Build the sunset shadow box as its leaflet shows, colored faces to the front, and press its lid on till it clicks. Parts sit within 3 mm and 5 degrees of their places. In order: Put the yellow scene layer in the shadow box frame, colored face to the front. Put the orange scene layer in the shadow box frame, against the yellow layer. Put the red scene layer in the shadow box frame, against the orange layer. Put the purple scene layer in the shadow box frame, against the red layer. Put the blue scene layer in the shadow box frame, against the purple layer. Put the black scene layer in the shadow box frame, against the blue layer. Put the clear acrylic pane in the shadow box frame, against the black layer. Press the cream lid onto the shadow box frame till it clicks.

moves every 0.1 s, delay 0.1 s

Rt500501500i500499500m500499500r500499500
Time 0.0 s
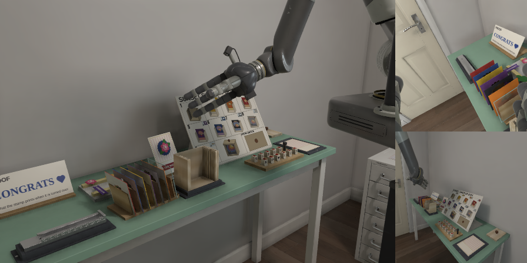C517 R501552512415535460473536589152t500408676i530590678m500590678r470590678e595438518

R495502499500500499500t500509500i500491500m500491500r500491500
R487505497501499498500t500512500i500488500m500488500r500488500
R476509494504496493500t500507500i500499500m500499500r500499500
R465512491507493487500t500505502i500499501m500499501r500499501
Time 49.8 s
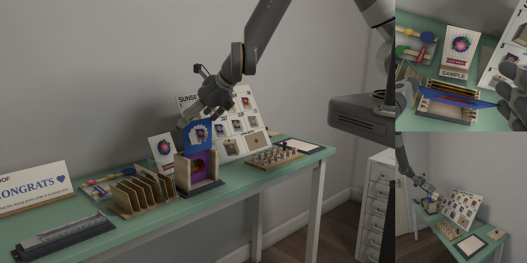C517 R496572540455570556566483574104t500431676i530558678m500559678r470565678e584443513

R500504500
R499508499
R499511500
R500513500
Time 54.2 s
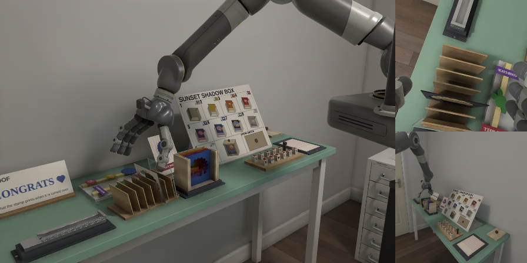C517 R454594511463587468420488559133t500420676i530577678m500577678r470578678e558473532

R501500499
Rt500504500i500497500m500497500r500495500
R501505501t500505500i500496500m500496500r500494500
R502511502i500496500m500496500
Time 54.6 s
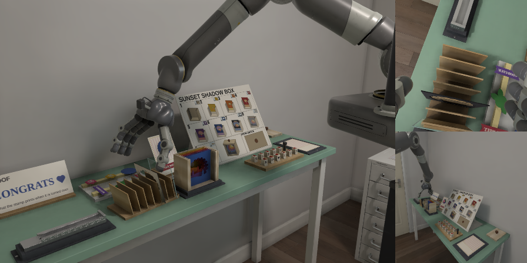C517 R454595511463587468420488559128t500423676i530575678m500575678r470574678e558474533

R503515502501500500500t500503500i500496500m500497500
R504516503t500501501i500499500m500499500r500498501
R503513502t500501500i500499500m500499500r500499500
R502509502r500498500
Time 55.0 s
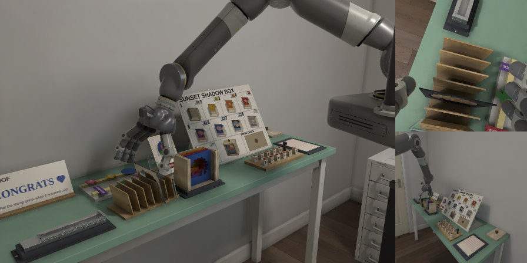C517 R456601512463587468420487559124t500425676i530572678m500572678r470572678e557476534

R501505501t500503500i500498500m500498500r500497500
R501501500t500506500i500493500m500493500r500493500
Rt500511500i500489500m500489500r500488500
Ri500489500m500489500r500488500
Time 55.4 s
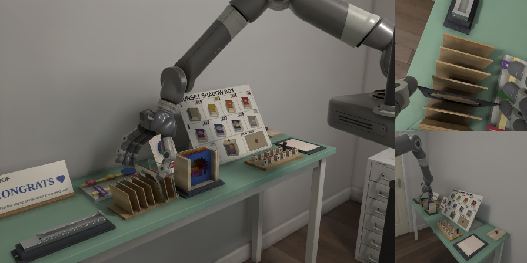C517 R456602512463587468420487559115t500429676i530568678m500568678r470567678e556477535

Rt500496500i500489500m500488500r500501500
Rt500497500i500501500m500501500r500498500
R500498500t500502501i500502500m500503500r500497501
R498491499
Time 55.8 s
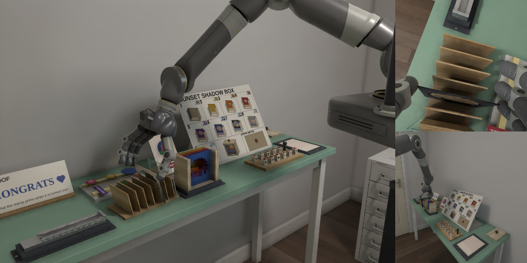C517 R456602512463587468420487559108t500428676i530560678m500559678r470565678e556477535

R497481497t500507500i500498500m500498500r500494500
R495467494m500497500r500493500
R494456494i500497500
R500452497500501500500m500498500
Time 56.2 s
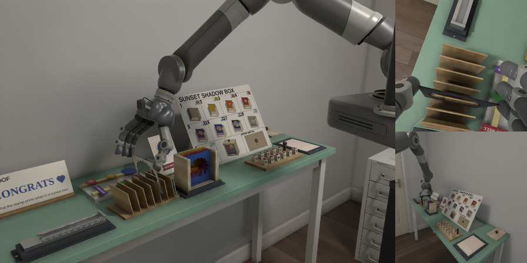C517 R454589510462587468420487559105t500431676i530559678m500559678r470565678e560470531

R508454502500504502500
R516464507500512506500
R522474510499520509500
R523483510498523511500
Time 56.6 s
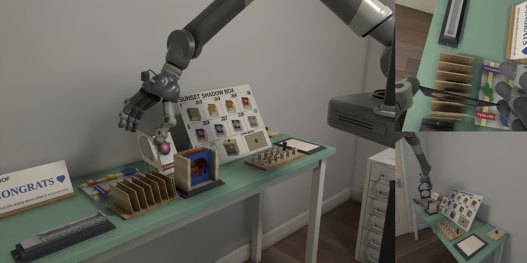C517 R458573512453584474430482569104t500431676i530558678m500558678r470565678e569459528

R521487510498524511500
R520489510498524509500
R520490509497524508500
R519492509497525507500
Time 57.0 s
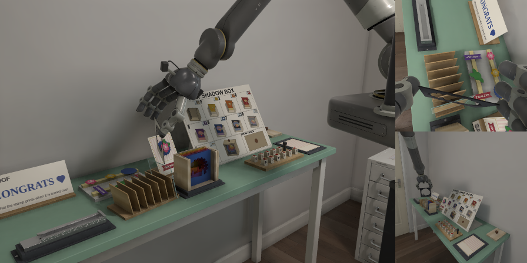C517 R468567517433574495468477592104t500431676i530558678m500558678r470565678e585446530

R518493510497525507500
R517493509496525506500e509492488
R517494509496525504500e506493483
R517495510497526502500e503493478
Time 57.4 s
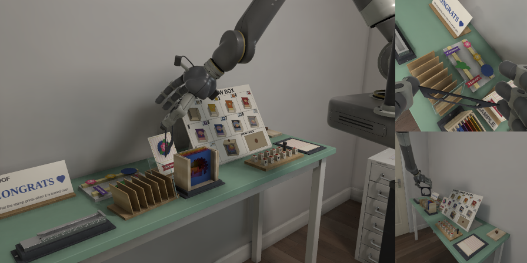C517 R476564522429568515503482598104t500431676i530558678m500558678r470565678e588443527

R517495510497526501500
R517495510497526499500
R517496511498525498500
R518498513500525496500
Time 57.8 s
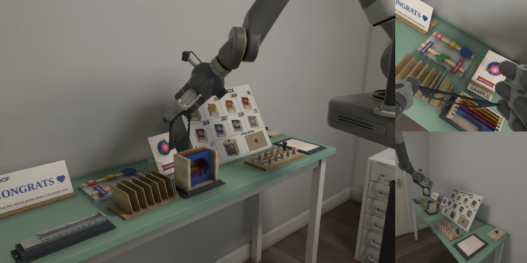C517 R484562528439569538541487590104t500431676i530558678m500558678r470565678e590440518

R520501516501525495500
R523509517500517496500
R523516517500508498500
R516519514
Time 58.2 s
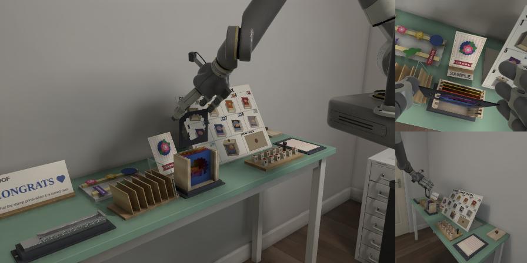C517 R494564535456572554565484574103t500431676i530558678m500558678r470565678e589440514

R507518506
R501511501
hold
hold
